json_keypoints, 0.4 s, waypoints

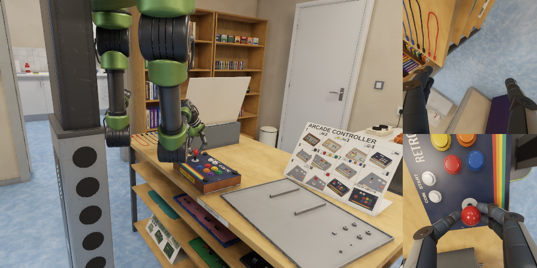R 436 152 904, -1 0 -100, -99 12 1, 24, tips 0 -21 144, 12 20 146, -12 21 146. L 166 596 941, 16 53 -83, -85 -36 -39, 126, tips 0 75 145, 12 -74 147, -12 -74 147. Base. Camera -236 -837 1366, 55 78 -29, 82 -57 4
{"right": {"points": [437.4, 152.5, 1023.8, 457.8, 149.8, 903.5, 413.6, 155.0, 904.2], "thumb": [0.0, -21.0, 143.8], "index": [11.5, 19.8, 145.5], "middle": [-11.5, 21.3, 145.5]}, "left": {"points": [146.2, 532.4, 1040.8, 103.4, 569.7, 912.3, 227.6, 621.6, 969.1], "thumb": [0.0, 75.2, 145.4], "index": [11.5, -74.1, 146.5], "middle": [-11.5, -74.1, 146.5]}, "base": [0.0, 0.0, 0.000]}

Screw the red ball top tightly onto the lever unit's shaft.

{"right": {"points": [437.4, 152.3, 1025.0, 452.3, 137.3, 905.0, 421.8, 167.5, 905.1], "thumb": [0.0, -21.9, 143.9], "index": [11.5, 20.9, 145.6], "middle": [-11.5, 22.5, 145.7]}, "left": {"points": [146.2, 532.1, 1040.7, 103.4, 569.6, 912.2, 227.6, 621.4, 969.0]}, "base": [0.1, 0.0, 0.000]}
